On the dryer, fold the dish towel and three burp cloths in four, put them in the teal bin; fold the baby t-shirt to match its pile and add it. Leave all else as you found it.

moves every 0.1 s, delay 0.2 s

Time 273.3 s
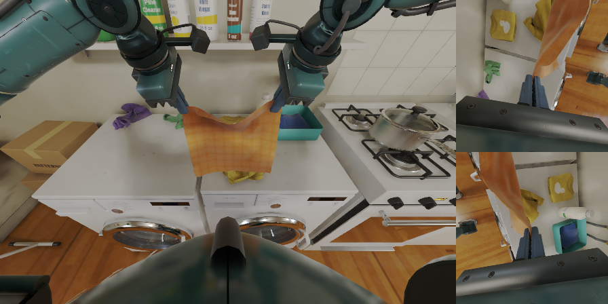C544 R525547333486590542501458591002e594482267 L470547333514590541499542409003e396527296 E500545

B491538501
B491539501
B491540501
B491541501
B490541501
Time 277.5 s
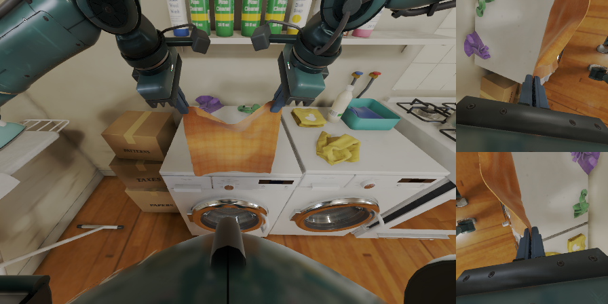C544 R526547333486590542501458591002e593482267 L470547333514590541499542409003e395527296 E500545

R517514494501501499500 L518512499500503501500
R519516493502501499500 L520513499500503501500
R522517493502501499500 L523514498500503501500
R524519493502501498500 L525514498501503501500
R525520492502501498500 L526515498501503501500
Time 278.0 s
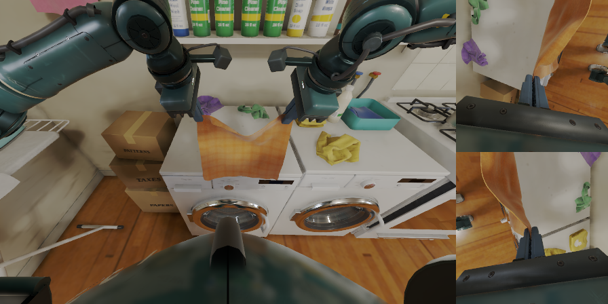C544 R534554330488589544501455589002e601487264 L479553333514590541494542409003e401528301 E500545

R526521491502501498500 L527517499500504501500
R527522491502501498500e523520487 L529518498500504501500
R529523491502501498500e524524486 L531518498501504502500
R531524491502501498500 L532519498501504502500
R531525490502502498500 L532520498500505501500
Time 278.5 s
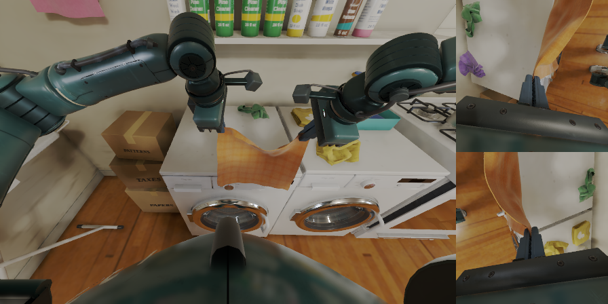C544 R547565325492587548501452588002e611495258 L493561332515590540488542410003e413531306 E500545

R532526490502502498500 L533520498500505501500
R532526490503501498500 L534520498501505502500
R532525490503501498500 L534520498501505502500
R531523490503502498500 L532519498500504501500
R527520491502502498500 L527517498500503501500
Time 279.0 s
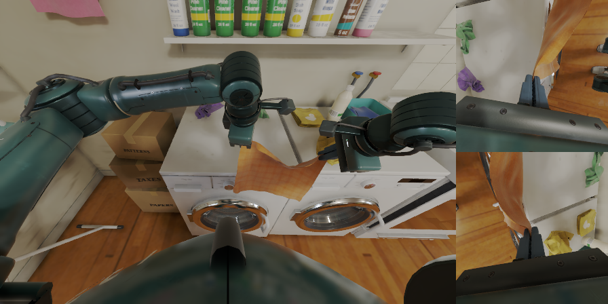C544 R564579319495586551502449586002e624512247 L511572331515590540479543412003e429534310 E500545

R521517493502501498500 L523514498500503501500e520501500
R517516494 L520512499501503501500e517502500
R518516494501500499500 L519511499501503501500e518505500
R525520492502501499500 L525516498500504501500e523506499
R529523491503502498500 L530518498500504501500
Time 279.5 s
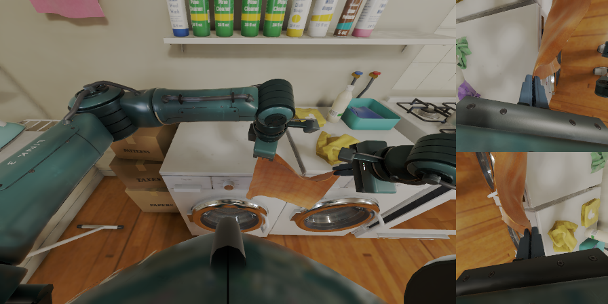C544 R575589315498584555502445584002e628554231 L524580330515591540473542414003e442537310 E500545

R513514497500501499500 L513512500499502500500
R490501505497500500500 L489502502498499499500
R480493508496500500500 L476497504498497499500
R481493507497500501500 L478497503498497499500
R484493505498499502500 L483496501
